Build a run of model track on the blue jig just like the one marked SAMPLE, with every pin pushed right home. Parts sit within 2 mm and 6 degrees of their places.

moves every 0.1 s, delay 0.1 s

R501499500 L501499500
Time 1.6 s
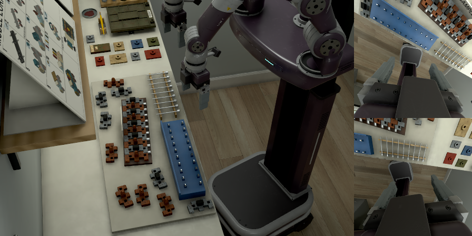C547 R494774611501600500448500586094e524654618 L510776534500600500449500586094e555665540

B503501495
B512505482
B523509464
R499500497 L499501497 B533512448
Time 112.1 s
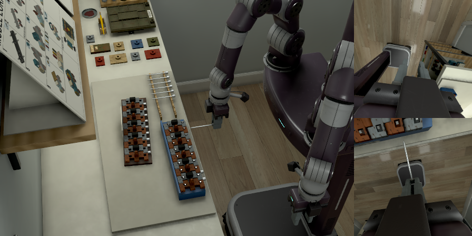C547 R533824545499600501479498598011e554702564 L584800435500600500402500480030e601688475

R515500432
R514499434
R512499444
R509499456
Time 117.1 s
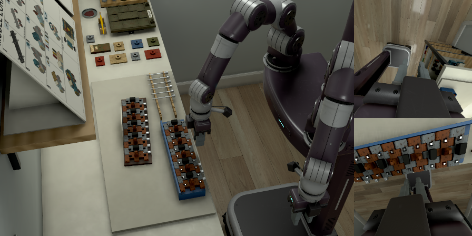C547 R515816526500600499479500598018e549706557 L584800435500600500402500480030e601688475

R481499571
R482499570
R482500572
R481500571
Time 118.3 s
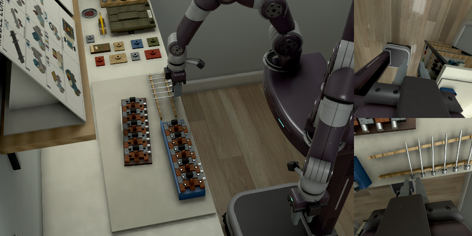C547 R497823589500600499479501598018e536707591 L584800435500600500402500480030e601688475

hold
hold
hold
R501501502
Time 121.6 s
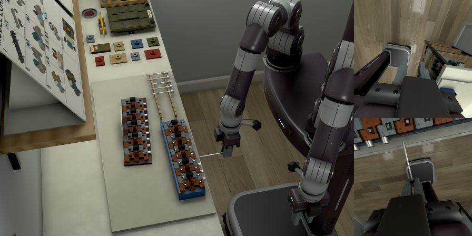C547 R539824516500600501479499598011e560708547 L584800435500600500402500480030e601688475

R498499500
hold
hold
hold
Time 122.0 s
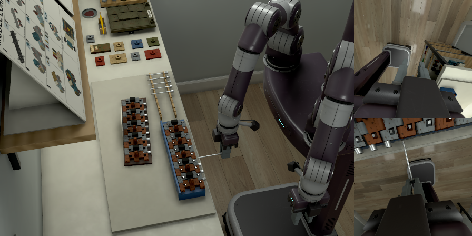C547 R538824515500600500479500598011e559708547 L584800435500600500402500480030e601688475

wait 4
R500500501500501500500
R499500500
R497500500
R496499500
R496499500
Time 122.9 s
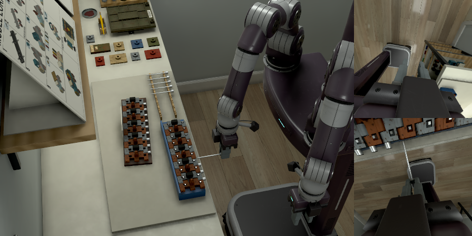C547 R537824515500600500480500598011e559709547 L584800435500600500402500480030e601688475

R497499501
hold
hold
hold
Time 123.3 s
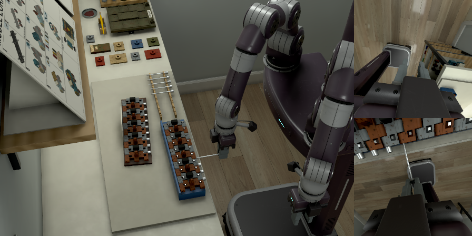C547 R536824515500600500480500598011e558709547 L584800435500600500402500480030e601688475

hold
R497500500
R492500499
R484499498
R477499496
R473499495
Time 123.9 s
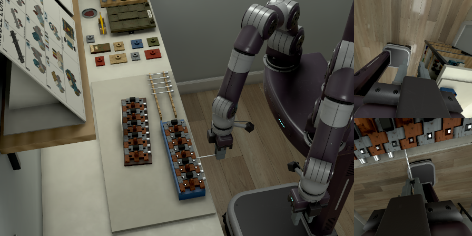C547 R532824514500600500480500598011e556710547 L584800435500600500402500480030e601688475

R472499495
R474499496
R478499497
R485499498
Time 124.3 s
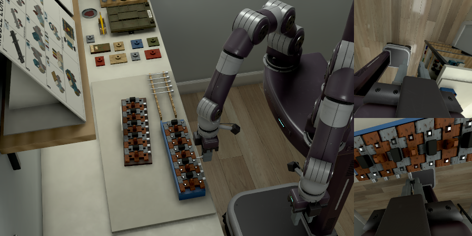C547 R521824511501600500480500598011e550714546 L584800435500600500402500480030e601688475

R492499499
hold
R499499500500500501510
R499499500500500501507
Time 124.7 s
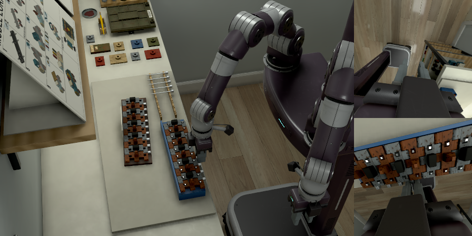C547 R517824510500600500480500598011e548716546 L585800435500600500402500480030e601688475

hold
hold
R501498501
R504491502
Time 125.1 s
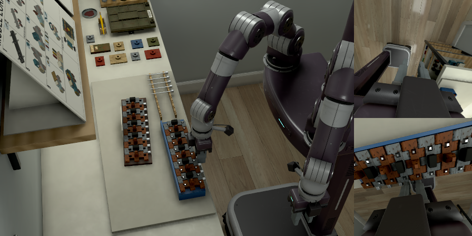C547 R517824510500600500479500598018e548716546 L584800435500600500402500480030e601688475

R508483504
R507475512
R503472522
R494480539
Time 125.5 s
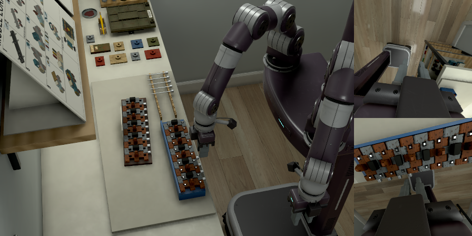C547 R518816513499600500479500598018e551711548 L584800435500600500402500480030e601688475

R487492554
R483498565
R481499569
R481500571
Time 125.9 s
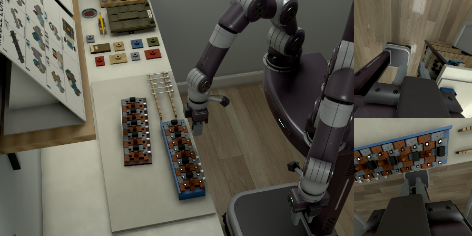C547 R513813535500600499479501598018e550703561 L584800435500600500402500480030e601688475

R481500572
R482500572
R481499571
R481500571
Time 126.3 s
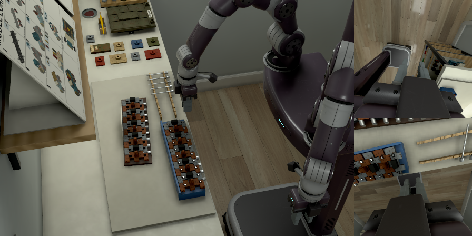C547 R505813563500600499479501598018e546701576 L584800435500600500402500480030e601688475

R481502570502499500500
R484511562
R487520551
R492523534
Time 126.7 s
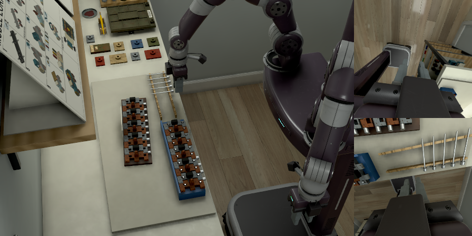C547 R497816589501600499478501598018e540703590 L584800435500600500402500480030e601688475

R496520518
R499512507
hold
hold
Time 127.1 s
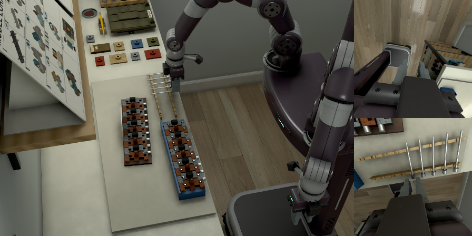C547 R495823596500600500478501598018e535708595 L584800435500600500402500480030e601688475

hold
R501500501
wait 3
R500501501
R499504502
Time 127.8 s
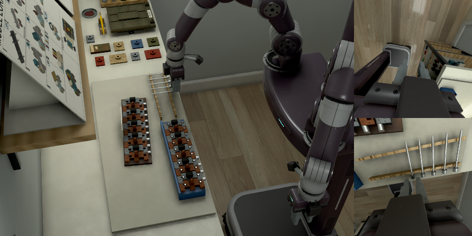C547 R495823596500600500478500598018e535708595 L584800435500600500402500480030e601688475

R499509502
R500513501
R501510500
R501503500500501500482
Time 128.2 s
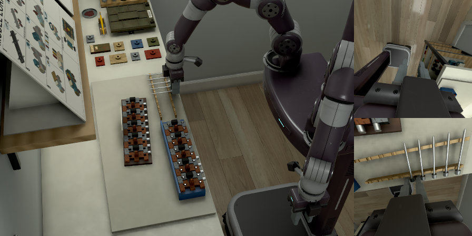C547 R495827596500600500478500598018e533711595 L584800435500600500402500480030e601688475

hold
R501499501500500501500
R501499501
R501498501
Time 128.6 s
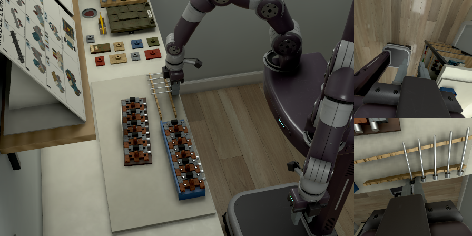C547 R495828596500600500479500598011e533712595 L584800435500600500402500480030e601688475

R502494501
R505490500
R518490496
R534492489
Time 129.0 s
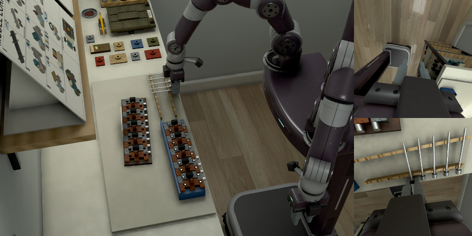C547 R496826596500600500479500598011e534710595 L584800435500600500402500480030e601688475

R552495476
R564497463
R560499450
R548500442
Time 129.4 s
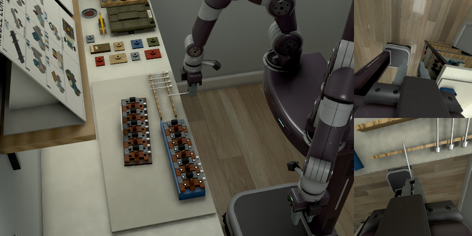C547 R515824587499600501479499598011e544703589 L584800435500600500402500480030e601688475

R533500437498500498500
R522500434
R517500432
R515500431
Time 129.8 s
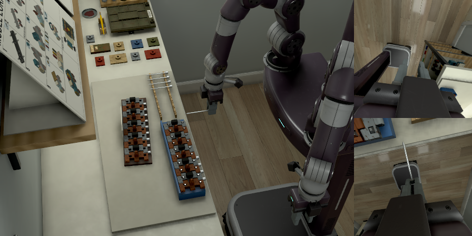C547 R530824563499600501479498598011e552701573 L584800435500600500402500480030e601688475

R516499432
R515499434
R513499444
R509499457
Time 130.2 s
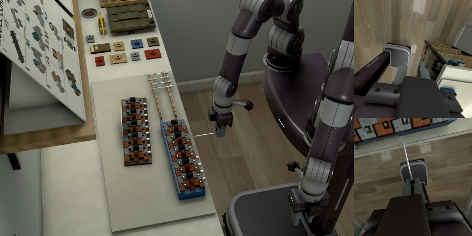C547 R536824535499600502479498598011e557704557 L584800435500600500402500480030e601688475

R503500474
R497500487
R495500496
R496499499
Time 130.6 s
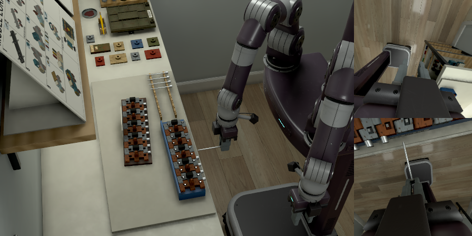C547 R537824523500600501479499598011e559706551 L584800435500600500402500480030e601688475

hold
R500499500
hold
hold
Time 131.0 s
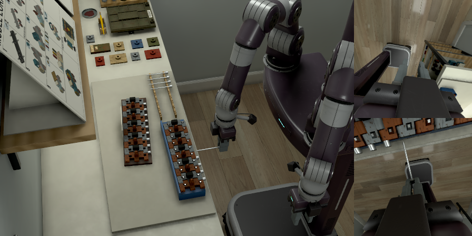C547 R536824522500600500479500598011e558707551 L584800435500600500402500480030e601688475

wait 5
R498500501
R496500500500501500500
R494499500
R494499500
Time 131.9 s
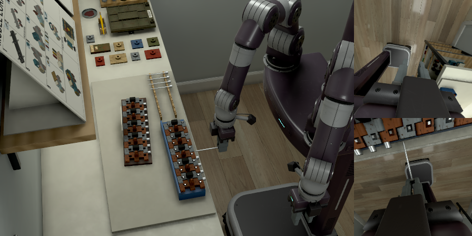C547 R535824522500600500480500598011e558707551 L584800435500600500402500480030e601688475

hold
hold
hold
hold
hold
